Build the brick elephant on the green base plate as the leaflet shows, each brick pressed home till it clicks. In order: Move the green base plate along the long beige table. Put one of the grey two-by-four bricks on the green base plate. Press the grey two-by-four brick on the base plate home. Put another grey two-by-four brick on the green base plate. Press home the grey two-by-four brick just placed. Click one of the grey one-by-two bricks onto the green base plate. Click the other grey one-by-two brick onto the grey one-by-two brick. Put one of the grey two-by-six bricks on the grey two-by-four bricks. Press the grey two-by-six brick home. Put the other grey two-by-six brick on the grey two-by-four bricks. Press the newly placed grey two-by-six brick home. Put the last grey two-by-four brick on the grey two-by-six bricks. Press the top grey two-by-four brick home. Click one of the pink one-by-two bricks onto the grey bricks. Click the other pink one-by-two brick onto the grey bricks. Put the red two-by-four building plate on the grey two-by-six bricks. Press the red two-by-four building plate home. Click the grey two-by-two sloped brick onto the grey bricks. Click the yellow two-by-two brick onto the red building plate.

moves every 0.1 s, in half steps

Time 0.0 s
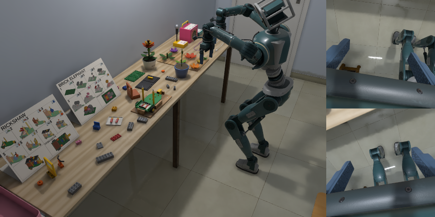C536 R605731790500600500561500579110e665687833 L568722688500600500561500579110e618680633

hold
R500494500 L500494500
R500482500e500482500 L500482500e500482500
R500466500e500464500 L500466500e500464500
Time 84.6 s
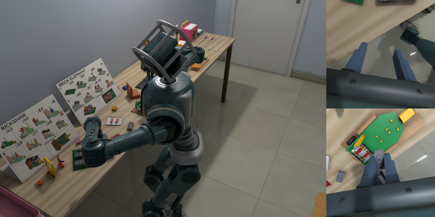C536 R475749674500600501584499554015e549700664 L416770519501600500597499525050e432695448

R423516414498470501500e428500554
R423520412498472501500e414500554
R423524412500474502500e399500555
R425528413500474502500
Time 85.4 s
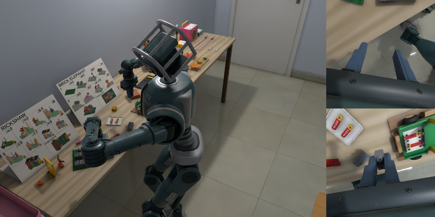C536 R444760638501600501558499582015e503700683 L416770519501600500597499525050e432695448

R427532413498476501500
R427532413498474501500
R427530413500474502500e368512468
R428528411500474502500
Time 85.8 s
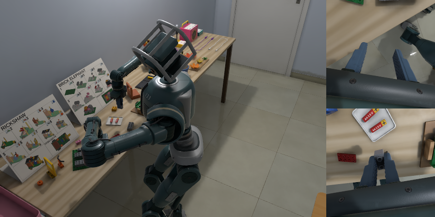C536 R429767620500600500542500591015e474703679 L416770519501600500597499525050e432695448

R427526413500474500500
R427526413498472500500
R427522413500472502500
R428520411500472502500
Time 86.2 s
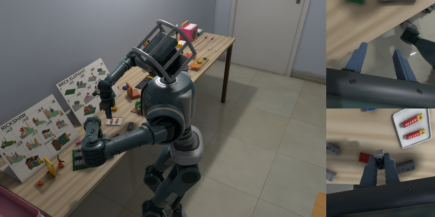C536 R415772605501600500526500597015e451706666 L416770519501600500597499525050e432695448

R426520411500472500500
R425520413498472500500
R425518413498472501500
R427518413500470502500
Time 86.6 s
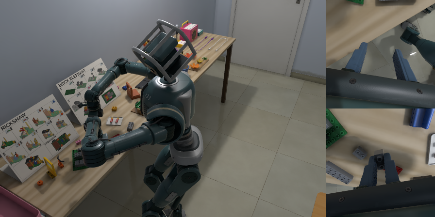C536 R398776584501600500504500600015e435710648 L416770519501600500597499525050e432695448

R427518413500470502500
R429522416500472502500
R431526422500474502500
R439530431500476502500
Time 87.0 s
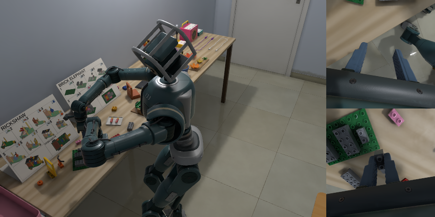C536 R383781566500600500484500599015e425713626 L416770519501600500597499525050e432695448

R457534452500484500500
R476536473500490500500
R489524493
R496508501
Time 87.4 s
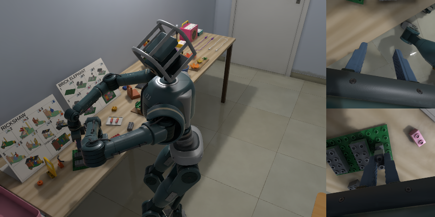C536 R377787559500600501475499597015e423716615 L416770519501600500597499525050e432695448

hold
hold
R498506500
R497512497
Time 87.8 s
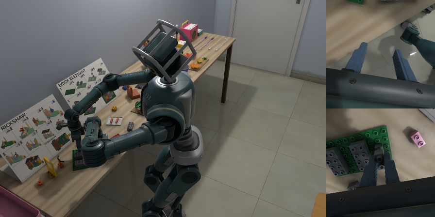C536 R377788559500600500475500597015e423717615 L416770519501600500597499525050e432695448

R499516498
R500514500
R500518502
R500522500
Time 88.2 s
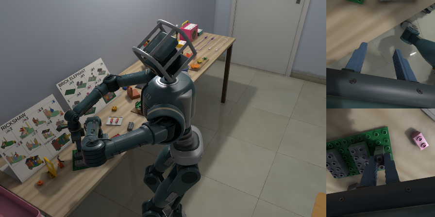C536 R377790559500600500475500597015e424718614 L416770519500600500597500525050e432695448

R500524502
hold
R500512500
R500504502
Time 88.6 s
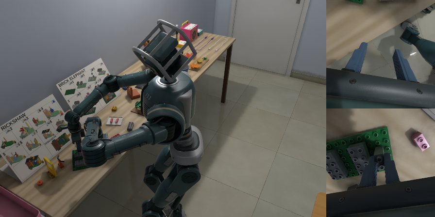C536 R377791559500600500475499597015e424718614 L416770519501600500597499525050e432695448

R500502500
hold
hold
R500502502500500500510
R500502502500500500507
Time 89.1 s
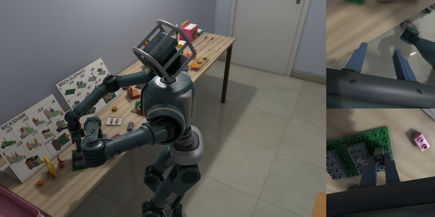C536 R377791559500600500475499597019e424718614 L416770519501600500597499525050e432695448

hold
hold
R502486500 L499504506500506500504
R501462502500502500500 L498508514500520500500
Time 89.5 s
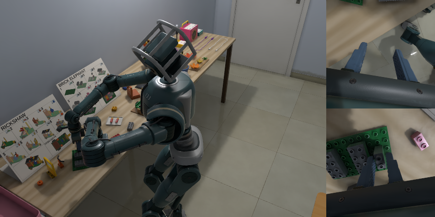C536 R377789559500600500475499597022e424718614 L416771519501600500598499522054e432695449

R512452524500508500500 L497514526500538500500
R532464562500520502500 L497518536500552500500
R547482591500528502500 L495522542500560500500
R550490602499530504500 L495524544500564500500
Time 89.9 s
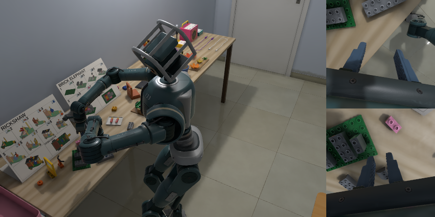C536 R384783572498600500490500599022e426714629 L415774527500600500599500484054e428697455

R553494600500530502540 L495526542500564500500
R554496603500532502540e552484602 L495526542500564500500e479508548
R554498603501532502540 L497528545500564500500
R554496603501532502540 L495528544500566500500
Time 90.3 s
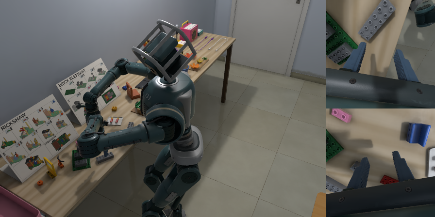C536 R394782591496600501509500600044e437711651 L415779535500600500584500446054e424700464

R554494603501532502540 L495534542500564498500
R554494603501532502540 L495540542500562500500
R552494602501530502540 L497544534500550500500
R554494603501530502539 L499544520500530500500
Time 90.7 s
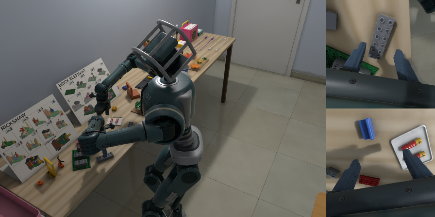C536 R406780614494600502534500594085e453709668 L414788544501600500552499414054e422705474

R555492601501530502500 L498532508500514500500
R555490601501530502500 L500516502
R555488601501530502500
R555488601501530502500
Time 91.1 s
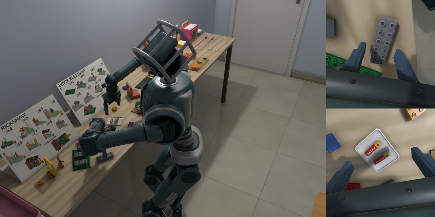C536 R417778633492600504551500586110e475705679 L414792544500600500549499413054e422708476

R555486601504530501500
R555484601504530501500
R555484601503530503500
R557484601501528502500
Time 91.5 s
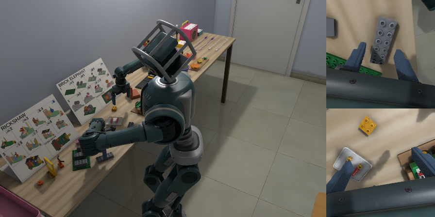C536 R430775656491599508571500571110e497701683 L414792544500600500549499413054e422708475

R557482599502528500500
R557482601504530501500e587488491
R557484601504530501500e582492486
R557484601504530501500e572494483 Le499494506
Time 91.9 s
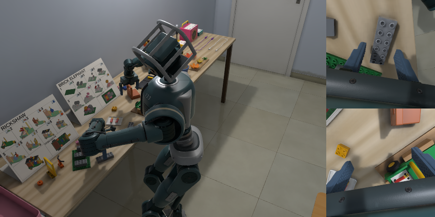C536 R442771677492599511584500554110e515698681 L414792544500600500549499413054e422708475

R557484599504530501500e560492482
R558486597504530501500e558496482
R561488598504530501500
R564492597504530501500
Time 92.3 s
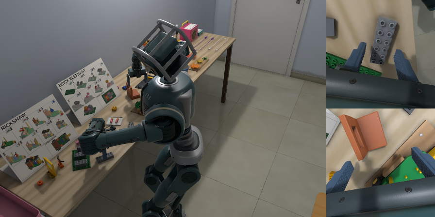C536 R454769697494599515594500535110e527697677 L414792544500600500549499413054e421707476

R569496594504530501500
R572500589504532501500
R577504588504532501500e533502484
R579508584504534501500e526506486
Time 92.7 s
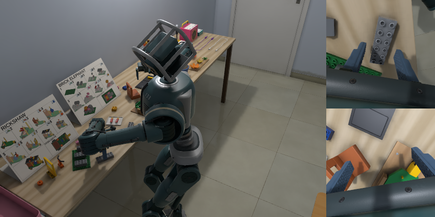C536 R469769716497598518599501513110e535695674 L414792544500600500549500413054e421707476

R582512581504534499500e519506490
R585516578504532499500
R583516577504532499500
R586518576504534499500
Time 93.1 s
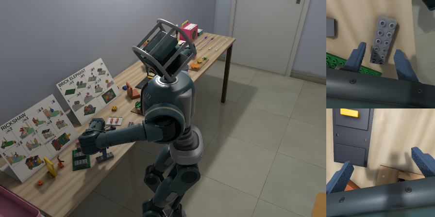C536 R487772732502598521599500489110e538696672 L414792544500600500549500413054e421706476

R584516575504532499500e498510501
R586518576504532499500e493518504
R582522573504532499500e485522511
R577530569504530499500e474524514 Le500498502
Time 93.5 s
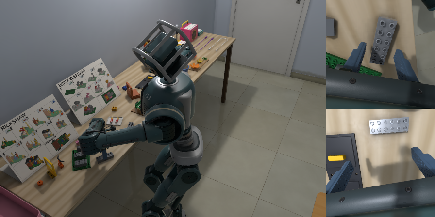C536 R505777747508597522594500466110e536699673 L414791544500600500549499413054e421707476

R566542558504526499500e466532518
R550556546502520499500
R531560531502512499500
R514556516502506499500
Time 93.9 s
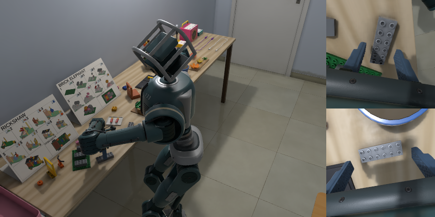C536 R514788756511597522589500454110e528706676 L414792544500600500549500413054e421707476

R505538505
R500518500
hold
hold
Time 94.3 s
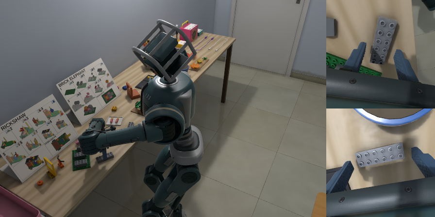C536 R515792756512597523589500454110e526709677 L414792544500600500549499413054e421707476

hold
L505510503
L509520506
L507524504
L504522501500500502460
